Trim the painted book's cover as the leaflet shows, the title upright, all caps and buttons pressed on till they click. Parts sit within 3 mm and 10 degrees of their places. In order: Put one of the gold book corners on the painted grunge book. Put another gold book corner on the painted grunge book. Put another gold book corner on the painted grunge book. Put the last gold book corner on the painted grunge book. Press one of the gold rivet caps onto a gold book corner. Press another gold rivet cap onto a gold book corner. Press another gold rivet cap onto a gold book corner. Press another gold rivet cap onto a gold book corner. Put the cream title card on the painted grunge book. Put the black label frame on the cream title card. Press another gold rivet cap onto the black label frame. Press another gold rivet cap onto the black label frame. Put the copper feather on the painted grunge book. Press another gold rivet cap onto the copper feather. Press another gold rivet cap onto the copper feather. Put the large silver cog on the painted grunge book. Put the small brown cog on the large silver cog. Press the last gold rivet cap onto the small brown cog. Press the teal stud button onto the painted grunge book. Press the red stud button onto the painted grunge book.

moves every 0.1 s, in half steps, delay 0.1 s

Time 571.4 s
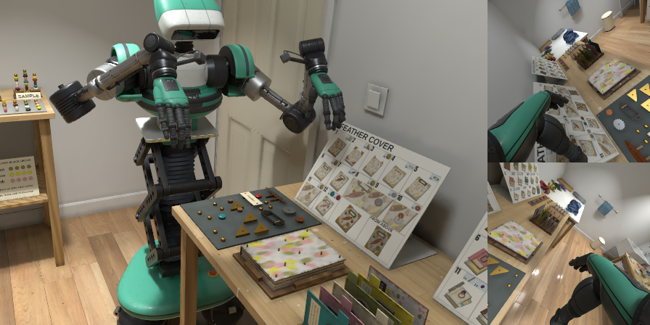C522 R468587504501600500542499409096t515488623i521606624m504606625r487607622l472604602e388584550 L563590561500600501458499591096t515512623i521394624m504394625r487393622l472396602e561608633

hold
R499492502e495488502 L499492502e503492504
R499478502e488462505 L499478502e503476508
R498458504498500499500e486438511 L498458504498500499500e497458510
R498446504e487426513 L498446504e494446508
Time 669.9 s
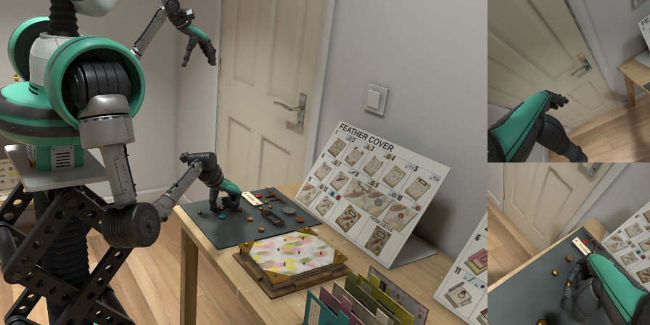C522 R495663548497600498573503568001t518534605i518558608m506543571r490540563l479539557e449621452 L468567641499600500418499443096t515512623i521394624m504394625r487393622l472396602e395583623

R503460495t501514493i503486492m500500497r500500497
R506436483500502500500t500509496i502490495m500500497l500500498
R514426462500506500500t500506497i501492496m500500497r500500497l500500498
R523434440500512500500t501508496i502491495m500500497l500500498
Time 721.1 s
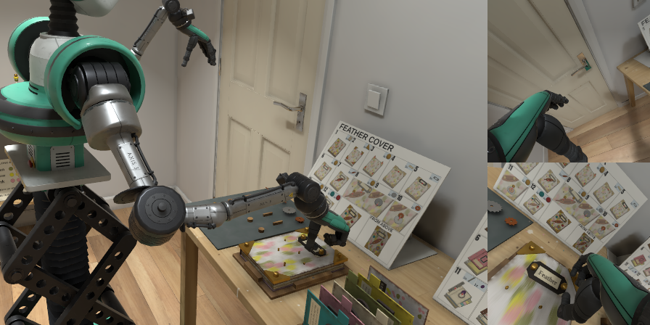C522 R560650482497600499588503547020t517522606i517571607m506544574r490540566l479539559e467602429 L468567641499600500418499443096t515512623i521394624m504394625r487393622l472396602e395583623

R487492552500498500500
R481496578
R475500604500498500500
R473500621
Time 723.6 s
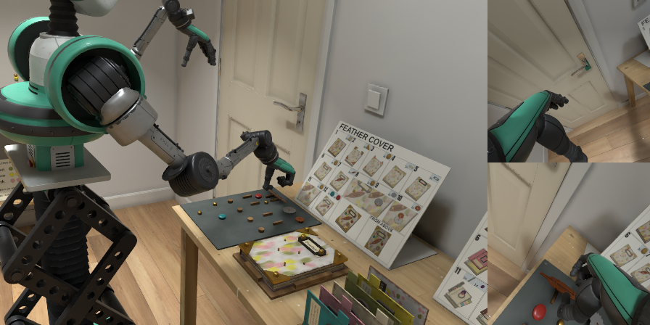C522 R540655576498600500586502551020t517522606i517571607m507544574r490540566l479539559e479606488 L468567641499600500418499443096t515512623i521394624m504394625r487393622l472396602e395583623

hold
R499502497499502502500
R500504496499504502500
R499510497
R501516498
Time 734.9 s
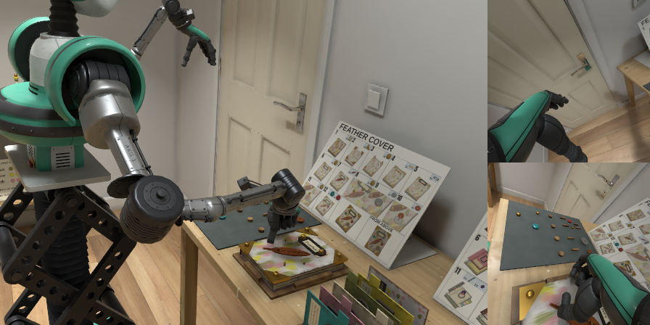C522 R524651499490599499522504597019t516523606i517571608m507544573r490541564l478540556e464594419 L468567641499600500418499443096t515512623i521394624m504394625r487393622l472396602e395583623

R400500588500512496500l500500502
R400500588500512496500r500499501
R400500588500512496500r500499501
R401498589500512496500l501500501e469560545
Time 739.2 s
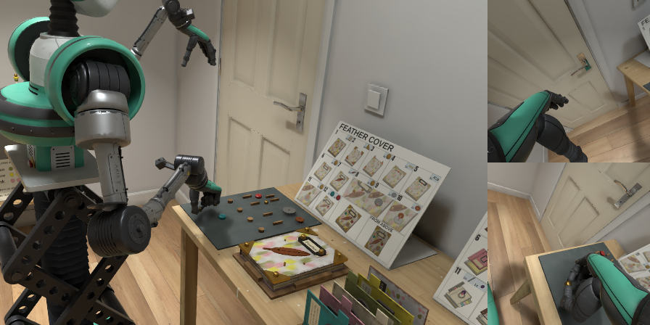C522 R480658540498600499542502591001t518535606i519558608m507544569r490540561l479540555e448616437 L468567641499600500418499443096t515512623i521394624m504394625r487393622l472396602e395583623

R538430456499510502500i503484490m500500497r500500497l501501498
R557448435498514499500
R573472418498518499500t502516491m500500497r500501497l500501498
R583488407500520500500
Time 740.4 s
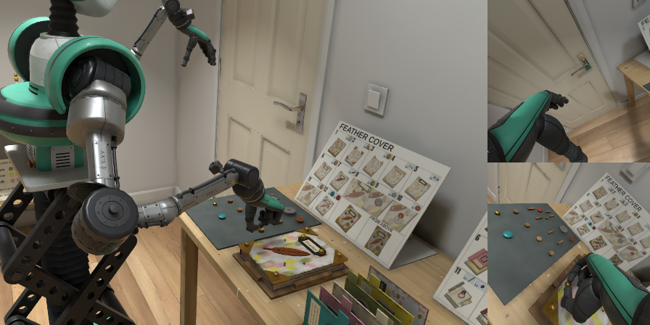C522 R522647491497600499571503570001t518535606i518557608m507545563r490542556l478541551e447598415 L468567641499600500418499443096t515512623i521394624m504394625r487393622l472396602e395583623

R515512483498504499500
R505516494
R500512500
hold
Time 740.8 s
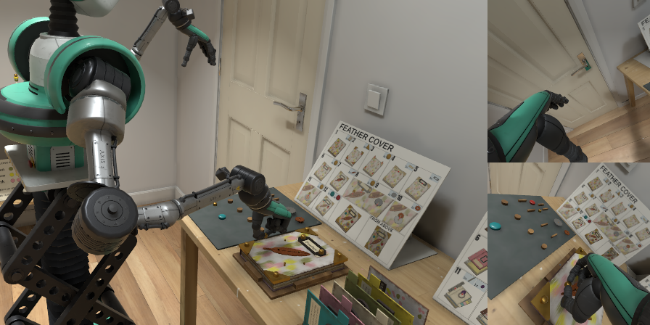C522 R525649488497600498573503568001t518535606i518557608m507545563r490542556l478541551e447597414 L468567641499600500418499443096t515512623i521394624m504394625r487393622l472396602e395583623

hold
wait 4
R504496497
R509494496
R521496490
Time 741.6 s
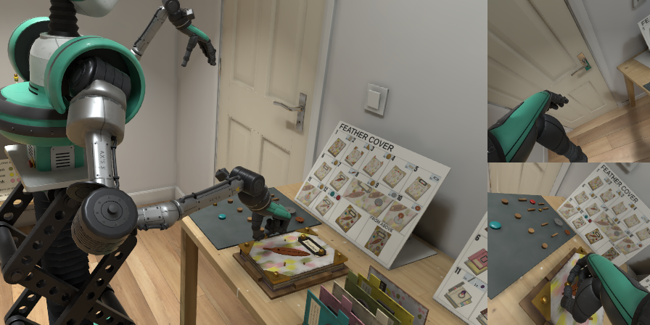C522 R525649488497600498573503568001t518535606i518557608m507545563r490542556l478541551e447597414 L468567641499600500418499443096t515512623i521394624m504394625r487393622l472396602e395583623

R530500486
R534504486
R531508487
R522514488
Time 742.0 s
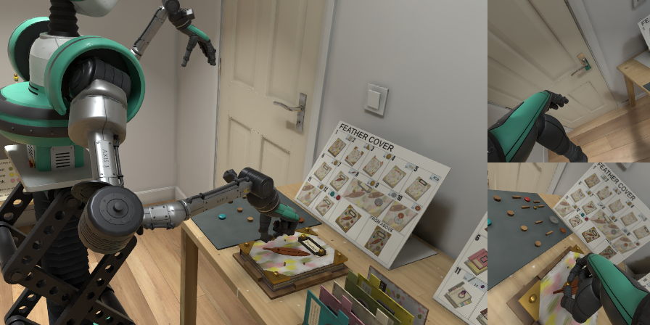C522 R531650485497600498573503569001t518535606i518557608m507545563r490542556l478541551e451597415 L468567641499600500418499443096t515512623i521394624m504394625r487393622l472396602e395583623

R513516491
R506516496
R502514501502502501500
R500512500
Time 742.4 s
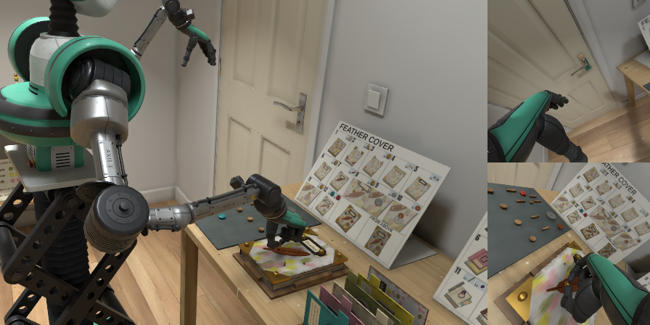C522 R533653484497600499573503569001t518535606i518557608m507545563r490542556l478541551e452597416 L468567641499600500418499443096t515512623i521394624m504394625r487393622l472396602e395583623

R500508500500500500500
R500506500
R500508500i504484488r500501499
R500510500
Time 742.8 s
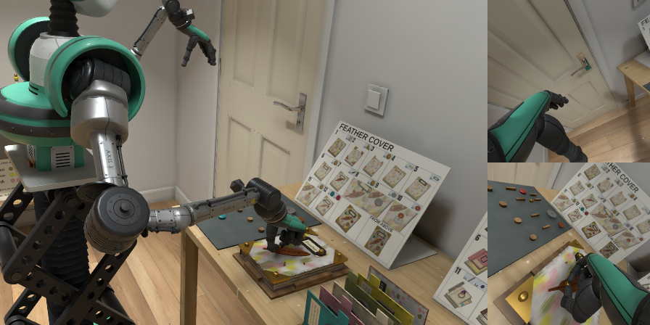C522 R533655484497600499573503568001t518535606i518557608m507545563r490542556l478541551e452598416 L468567641499600500418499443096t515512623i521394624m504394625r487393622l472396602e395583623

R498510499
R498512499t502515492
R498514499
hold
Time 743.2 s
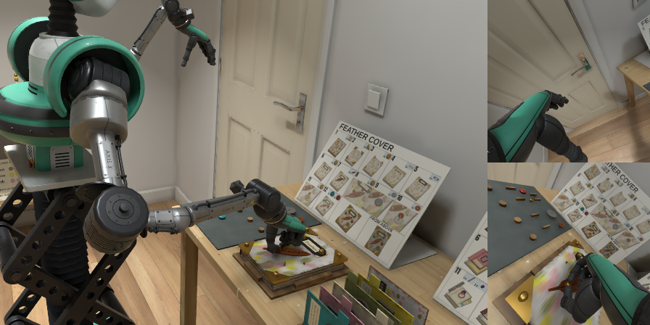C522 R533655484497600499573503568001t518534606i518557608m507545563r490543556l478541551e452598416 L468567641499600500418499443096t515512623i521394624m504394625r487393622l472396602e395583623

hold
R500506500
R497500501
R497496501
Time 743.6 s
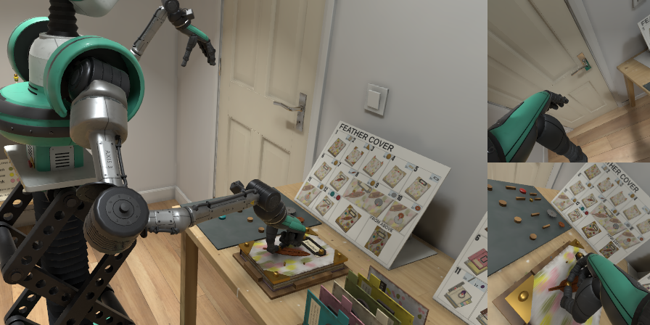C522 R533655484497600499573503568001t518534606i518557608m507545563r490543556l478541551e452598416 L468567641499600500418499443096t515512623i521394624m504394625r487393622l472396602e395583623

R499492502
R499490502
hold
hold
hold
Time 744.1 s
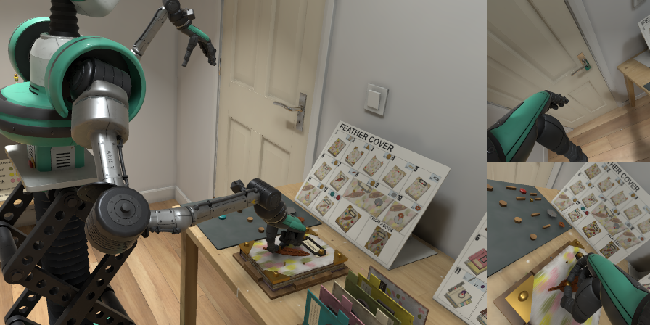C522 R533655484497600499573503568001t518535606i518557608m507545563r490543556l478541551e452598416 L469567641499600500418499443096t515512623i521394624m504394625r487393622l472396602e395583623

R500494500t501508496i502491495
R498498499t500501500i500499500
Rt500499500i500501500
R498498499t500498500i500502500
R498496499t500497500i500503499
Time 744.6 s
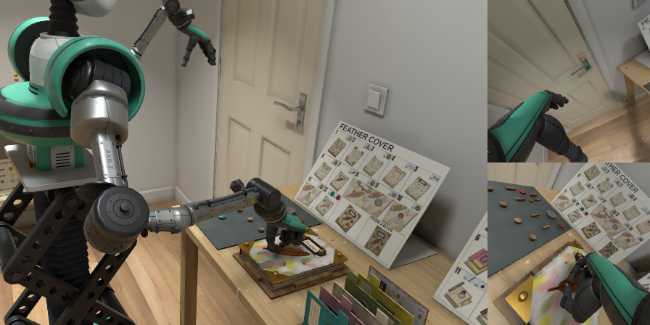C522 R533654484497600499573503568003t518534607i518558608m507545563r490543556l478541551e452597416 L468567641499600500418499443096t515512623i521394624m504394625r487393622l472396602e395583623

R499492497t500497500i500503500
R499486497t500499500i499503500m500499503r500498502l500499502
R499484497m500499506r500499503l500499503
R498490499m500500507r500498507l501498506
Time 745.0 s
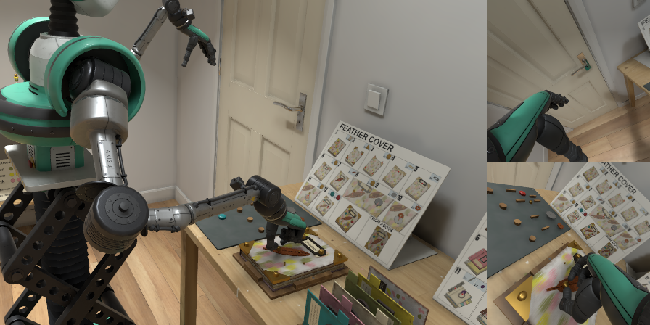C522 R533652483497600499573503568006t518532607i518561608m507544565r490541557l478541552e452597415 L468567641499600500418499443096t515512623i521394624m504394625r487393622l472396602e395583623

Rm500500506l500500504
Rm499500506l500500502
Rm499499504r500500502l500500502
Rt500503500i501497500m500500503r500500504l501499504
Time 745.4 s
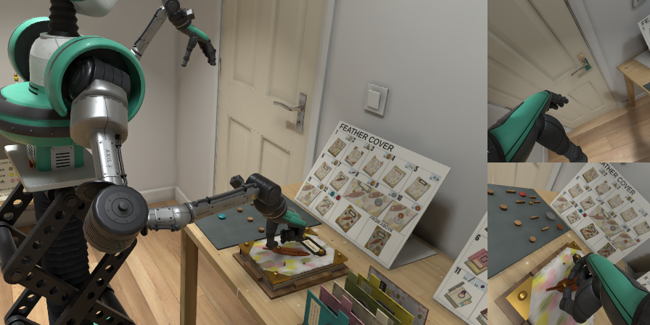C522 R533652483497600499573503568006t518532607i518562608m506544572r490540563l478540556e452597415 L468567641499600500418499443096t515512623i521394624m504394625r487393622l472396602e395583623

Rt500505500i501494500r500500503
Rm500500501
Ri501494500
Ri501494499
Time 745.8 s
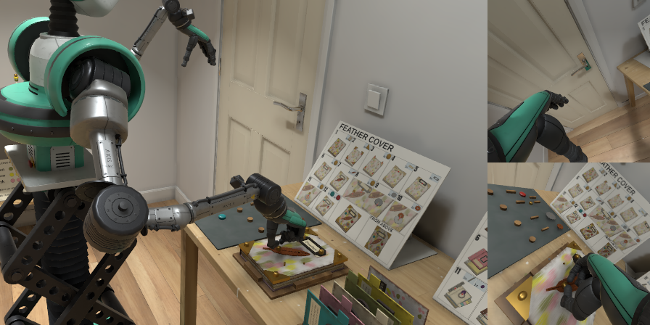C522 R533652483497600499573503568000t518536607i519556609m506543574r490540566l479539560e452597415 L468567641499600500418499443096t515512623i521394624m504394625r487393622l472396602e395583623

Rt500501500
Rt500502500
Rt500503500
Rt500504500
R500500500t500505499
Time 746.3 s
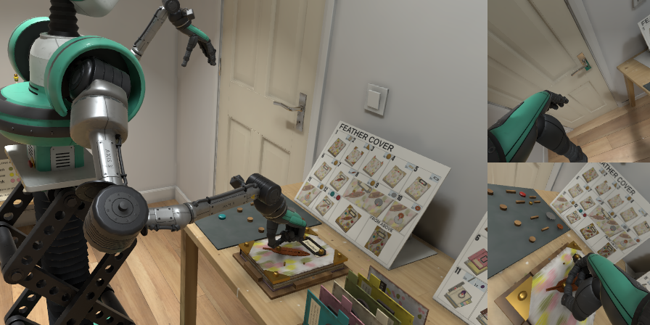C522 R533651483497600499573503568000t518538607i520552608m506543574r490540566l479539560e452597415 L468567641499600500418499443096t515512623i521394624m504394625r487393622l472396602e395583623

R500502500t500502498i500497499l500500499
Rt500502498m500500497r500500498l500500498
R500504500r500500497l501500497
R500508500m500500497r500500497
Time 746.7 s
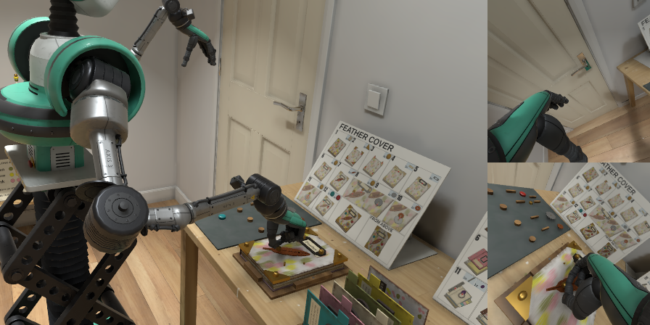C522 R533652483497600499573503568000t517540606i519551608m506543574r490540566l478539559e452597415 L468567641499600500418499443096t515512623i521394624m504394625r487393622l472396602e395583623

R500512500m500500497r500500497l501501498
R500514500r500501498l500501498
R498516499m500500498r500501498
R499518497t501508496i501493496
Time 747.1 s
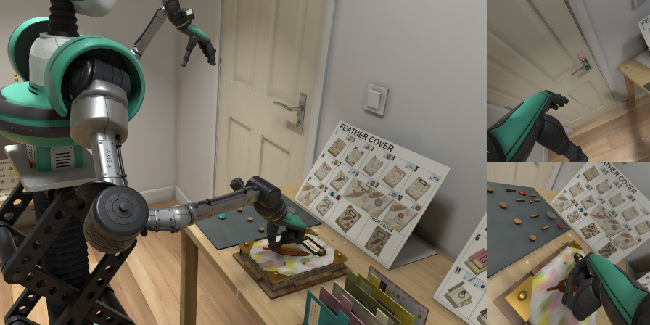C522 R533653484497600499573503568000t517539606i519550607m506543570r490540562l479540556e452597416 L468567641499600500418499443096t515512623i521394624m504394625r487393622l472396602e395583623

Rt502514492i502488492m500500498r500501498l500500499
R496516498t503517491i503486491m500500497r500501497l500501498
Rm500500497
R496512498t503516492i502486492
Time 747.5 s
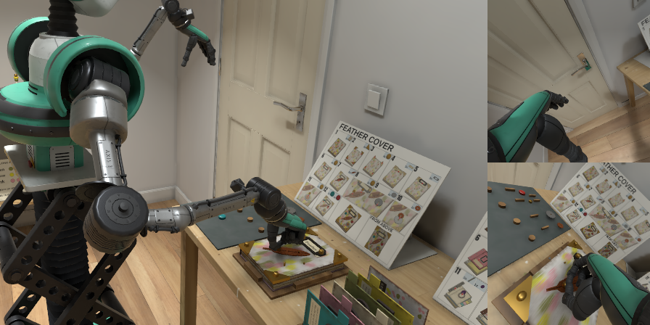C522 R533654484497600499573502568000t517540605i520550606m506544567r490542559l478541554e452597416 L468567641499600500418499443096t515512623i521394624m504394625r487393622l472396602e395583623

R497506496t502510495i501493495m500500501r500499501l501499501
R499496497t501498499i499505499m500501504r500498503l500500502
R498488499t500490501i498513501m500500506r500499507l501498504
R497478501t500488502i497514502m500500506
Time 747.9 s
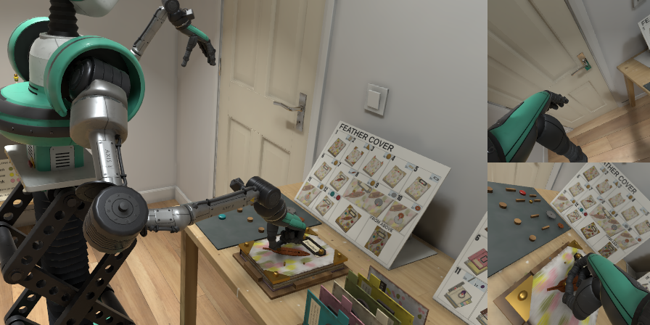C522 R533653483497600499573503568000t517540605i520552606m506544568r490540561l478541555e452597415 L469567641499600500418499443096t515512623i521394624m504394625r487393622l472396602e395583623

R496482503i498510502m500499504r500500504l500499504
R493488510t500496501m500500502r500500502l500500502
R484496528500502500500m500500501l500500502
R472498546500506500500
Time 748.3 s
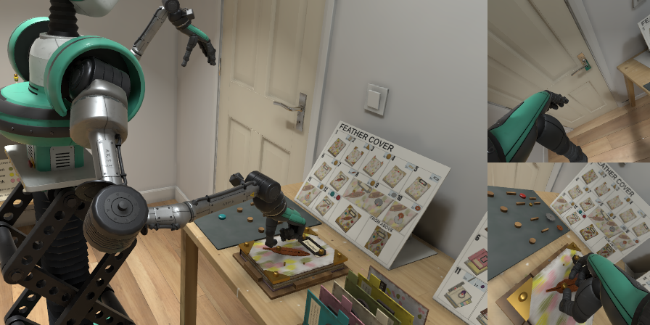C522 R532650485497600499573503568009t517529607i518565608m506543573r490540566l479539559e452597415 L468567641499600500418499443096t515512623i521394624m504394625r487393622l472396602e395583623

R456500570500508500500m500500501
R444500588500510500500
R436500600500510500500
R434500604500510500500
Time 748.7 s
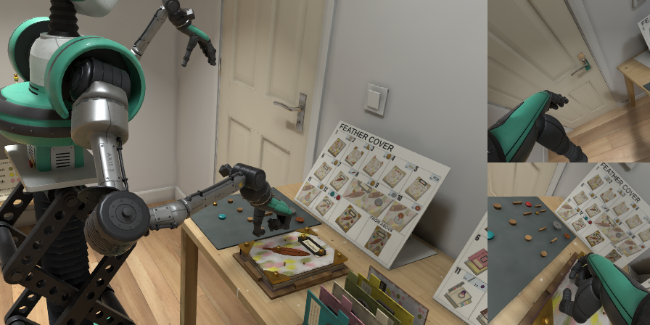C522 R523650500497600499577503563009t517529607i517565608m506543574r490540566l479539560e451604422 L468567641499600500418499443096t515512623i521394624m504394625r487393622l472396602e395583623

R436500604500510500500
R436500604500510500500
R436500604502510501500
R434500604500510500500
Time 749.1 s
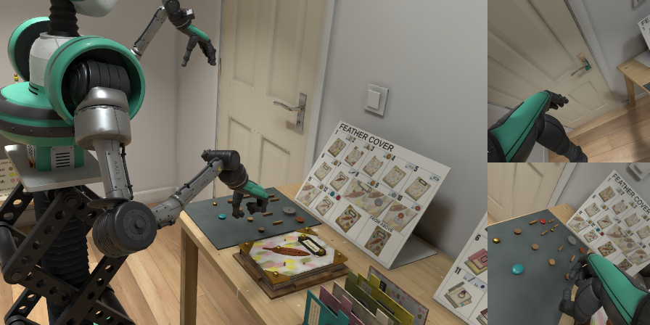C522 R510650522497600499582503558009t517529607i517565608m506543574r490540566l479539560e451615436 L468567641499600500418499443096t515512623i521394624m504394625r487393622l472396602e395583623

R434500604500512500500
R437502603500512500500
R442508594500510500500
R450516582500508500500
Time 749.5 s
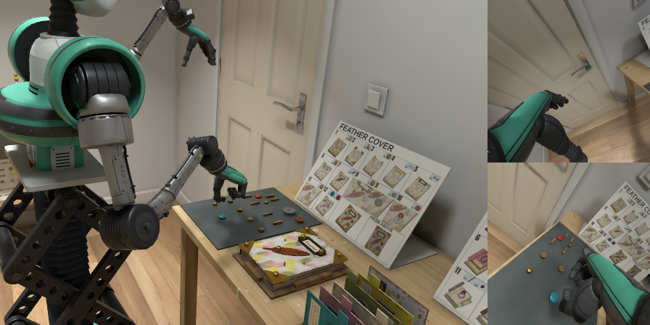C522 R497650544497600499586503551009t517529607i517565608m506543574r490540566l479539560e448623456 L468567641499600500418499443096t515512623i521394624m504394625r487393622l472396602e395583623

R462530562
R475538541503504499500
R487534518
R495522506
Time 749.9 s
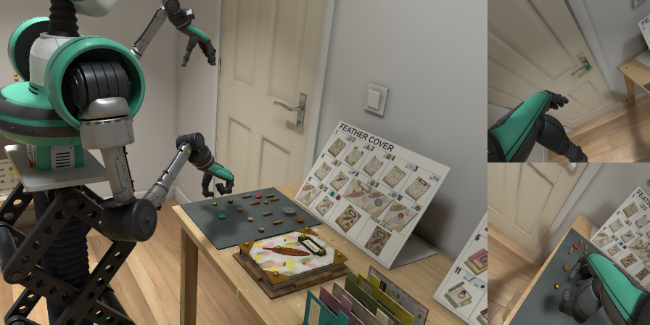C522 R490656556498600499588502547009t517529607i517565608m506543574r490540566l479539560e445625464 L468567641499600500418499443096t515512623i521394624m504394625r487393622l472396602e395583623

R500512500
hold
hold
hold
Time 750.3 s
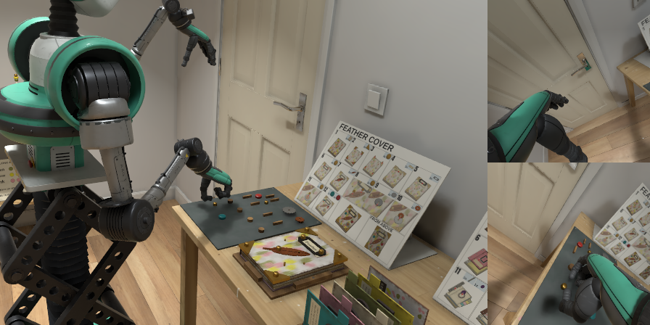C522 R490658556498600500588502547009t517529607i517565608m506543574r490540566l479539560e444625463 L468567641499600500418499443096t515512623i521394624m504394625r487393622l472396602e395583623

hold
R498502499
R498504499499500502500
R498510499
R500514500
R500518500
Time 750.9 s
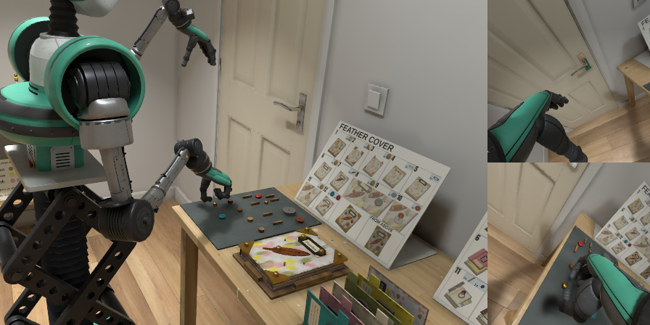C522 R490660556497600499588503547009t517529607i517565608m506543574r490540566l479539560e444625463 L468567641499600500418499443096t515512623i521394624m504394625r487393622l472396602e395583623

R500516500
R500512500
R500508500
hold
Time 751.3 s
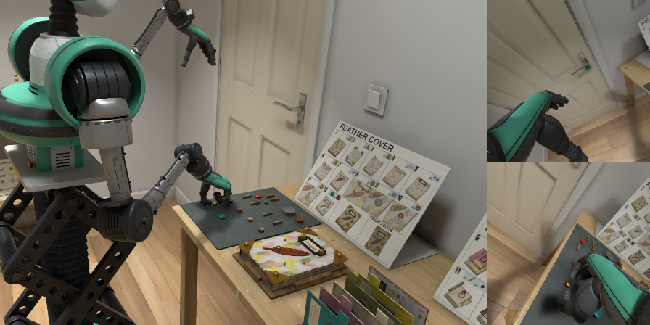C522 R490663556497600499588503547009t517529607i517565608m506543574r490540566l479539560e444625463 L468567641499600500418499443096t515512623i521394624m504394625r487393622l472396602e395583623

hold
hold
Rt500505500i500495500
hold
Ri500495500
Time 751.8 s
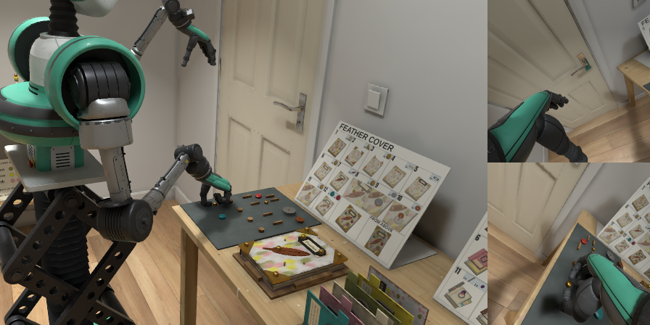C522 R490663556497600499588503547005t517533607i518562608m506543574r490540566l479539560e444625463 L468567641499600500418499443096t515512623i521394624m504394625r487393622l472396602e395583623

Ri501495500
Ri501495500
Rt500498499i500499499
Rt501504496i501495496m500500499r500500498l500500499
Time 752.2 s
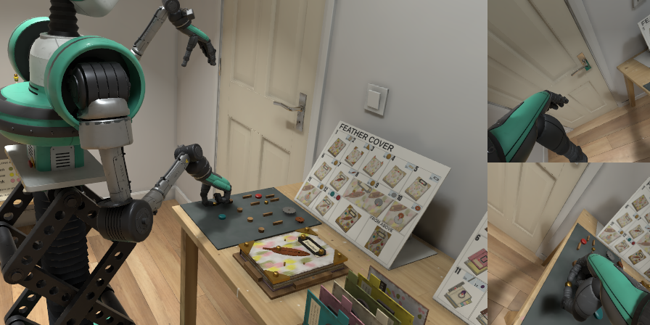C522 R490663556497600499588503547002t517533607i519558608m506543574r490540566l479539560e444625463 L468567641499600500418499443096t515512623i521394624m504394625r487393622l472396602e395583623

Rt502511493i502490493m500500497r500500497l501500497
Rt502516491i503486491
Rt502514493i503486492m500500497r500500497
R500494500t502515492i503484491m500500497r500500497l501500497
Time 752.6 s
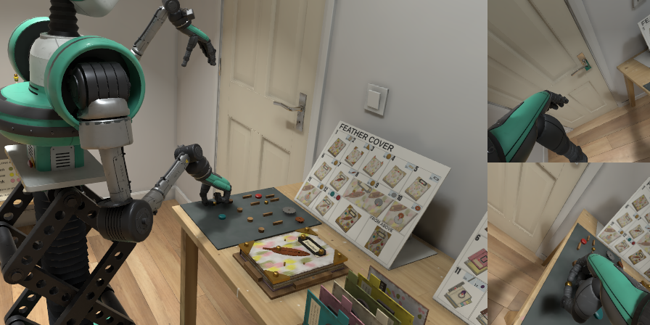C522 R490663556497600499588503547001t518534605i518558607m506543571r490540563l479539557e444625463 L468567641499600500418499443096t515512623i521394624m504394625r487393622l472396602e395583623

R498482499m500500497
R503460495t501516491m500500497r500500497
R511436488m500500497r500500497l500500498
R525428472
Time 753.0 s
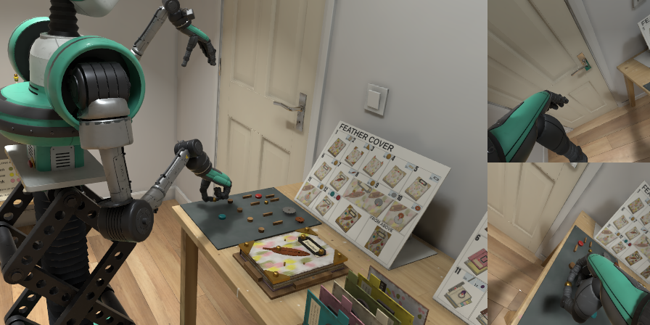C522 R490656555497600500588503547001t518534606i519557608m507543568r491540560l479539554e445624463 L468567641499600500418499443096t515512623i521394624m504394625r487393622l472396602e395583623

R540436451m500500497r500501497l500501498
R556458430
R568478413
R575492405498498499500m500501498r499501499l500501499e523476427
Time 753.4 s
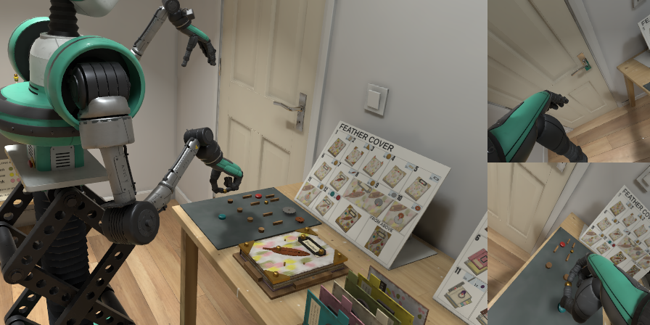C522 R501646541497600500588503547001t518534606i519557608m507543565r491541557l479540552e449622454 L468567641499600500418499443096t515512623i521394624m504394625r487393622l472396602e395583623

R577498405e520470425
R577498405e515468429
R578498403m500501499r500501499l500501499
R578498403
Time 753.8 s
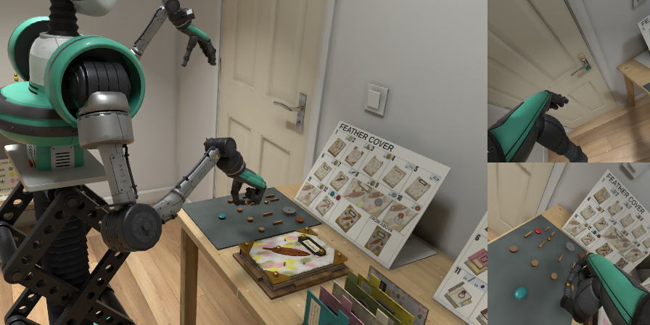C522 R517646521497600499588503548001t518534606i519557608m507545563r490542557l479541551e452616440 L468567641499600500418499443096t515512623i521394624m504394625r487393622l472396602e395583623

R578498403
R577500405
R577500405498502499500
R575498410
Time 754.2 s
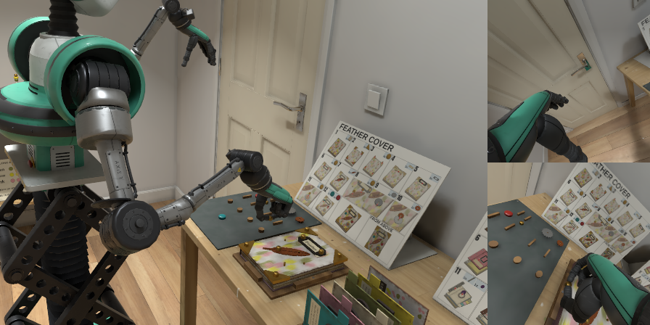C522 R533646501497600499588503548002t518534606i519557608m507545563r490542556l478542551e454609430 L468567641499600500418499443096t515512623i521394624m504394625r487393622l472396602e395583623

R566498419
R551500438
R534506459
R519510476
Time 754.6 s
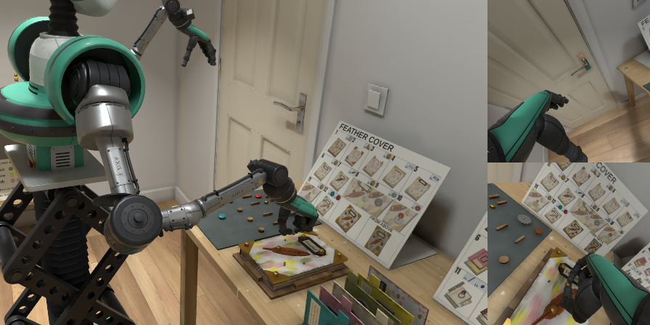C522 R543647488496600499588504547002t518534606i519557608m507545563r490542556l478542551e456606426 L468567641499600500418499443096t515512623i521394624m504394625r487393622l472396602e395583623

R507514490
R501512498
R499508502
hold
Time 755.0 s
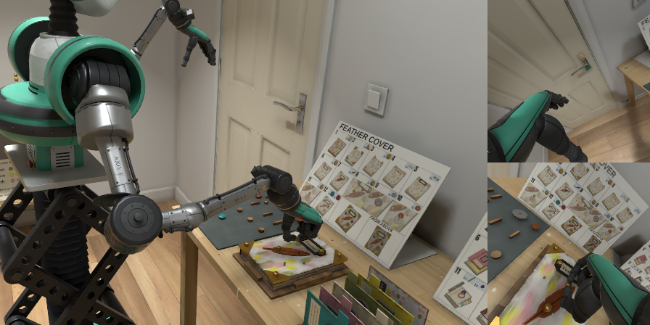C522 R545649486497600499588504547002t518534606i519557608m507545563r490542556l478542551e456605426 L468567641499600500418499443096t515512623i521394624m504394625r487393622l472396602e395583623

hold
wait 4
R501498494
R502498487503500499500
R505502482
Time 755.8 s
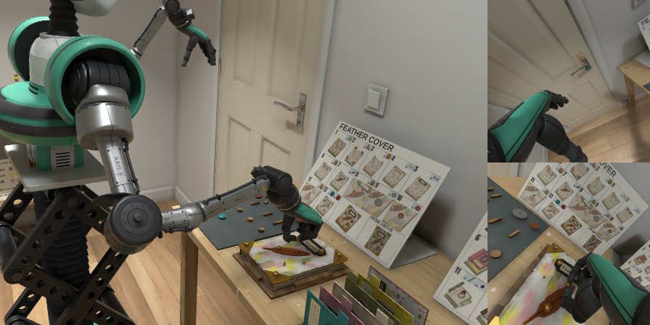C522 R545649485497600499588503547002t518534606i519557608m507545563r490542556l478542551e456605426 L468567641499600500418499443096t515512623i521394624m504394625r487393622l472396602e395583623

R506508479
R506512483
R503516490
R500518496
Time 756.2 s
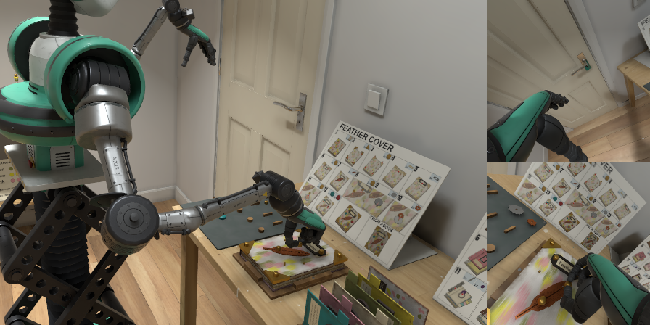C522 R546651482497600500588503547002t518534606i519557608m507545563r490542556l478542551e455605425 L468567641499600500418499443096t515512623i521394624m504394625r487393622l472396602e395583623

R501516498
R500512500
R500508500
R500506500
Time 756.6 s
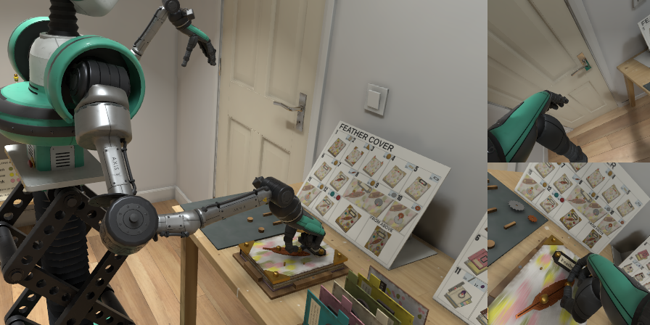C522 R546654482497600500588503547002t518534606i519557608m507545563r490542556l478542551e455606425 L468567641499600500418499443096t515512623i521394624m504394625r487393622l472396602e395583623

R500508500t501515492i503484489r500501500
R498510499
R498510499
R498512499
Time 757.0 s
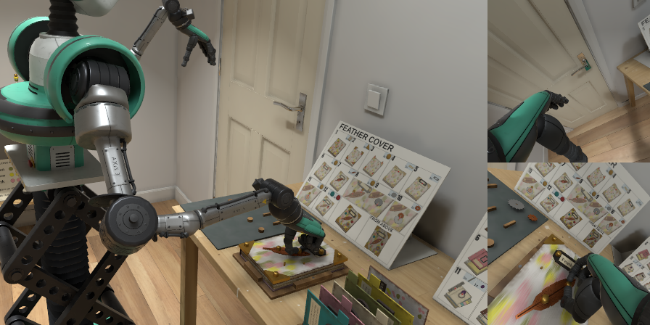C522 R546655482498600500588502547001t518534606i520557608m507545563r490543556l478542551e454606425 L468567641499600500418499443096t515512623i521394624m504394625r487393622l472396602e395583623

hold
R498512499
hold
hold
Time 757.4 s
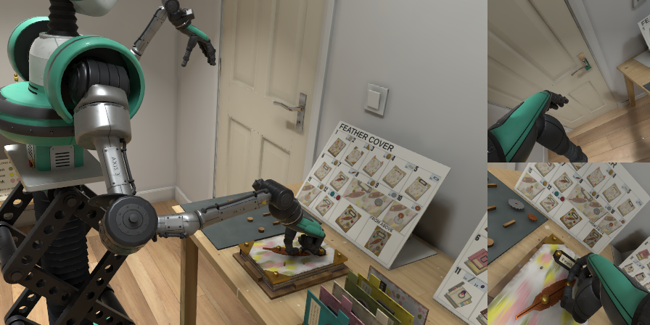C522 R546655482498600500588502547002t517534606i520557608m507545563r490543556l478542551e454606426 L468567641499600500418499443096t515512623i521394624m504394625r487393622l472396602e395583623

R498506499
R497500501
R497496501
R497490501
hold
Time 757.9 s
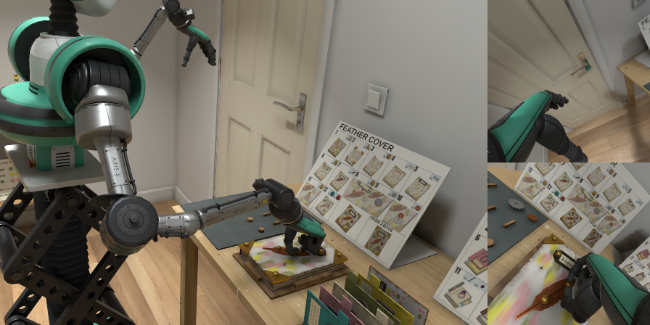C522 R546655482497600500588503547001t517535606i520557608m507545563r490543556l478542551e455606425 L469567641499600500418499443096t515512623i521394624m504394625r487393622l472396602e395583623

hold
hold
Rt501508496i501491494
Rt500499500i500499500
Ri500501500
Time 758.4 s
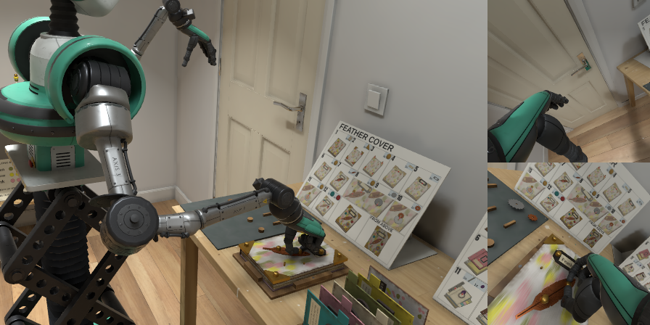C522 R546655482497600500588503547001t517535607i520557609m507545563r490543556l478542551e455606425 L469567641499600500418499443096t515512623i521394624m504394625r487393622l472396602e395583623

R498494499t500498500i500502500
Rt500497500i500503500
Rt500496500i500503500
Rt500492500i499509499m500499504r500500503l500499503
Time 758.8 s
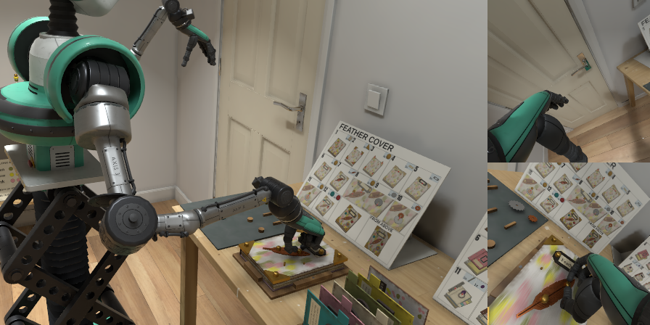C522 R546654482497600500588503547005t517532606i520560609m507545563r490543556l478542551e454606425 L468567641499600500418499443096t515512623i521394624m504394625r487393622l472396602e395583623

Rt499487500i498513499m500498507r500499504
Rt497486501i497515499m500499508r500497505l501498506
Rt499491500m500499507r500498505l500499503
Rt499496500m500500505r500500504
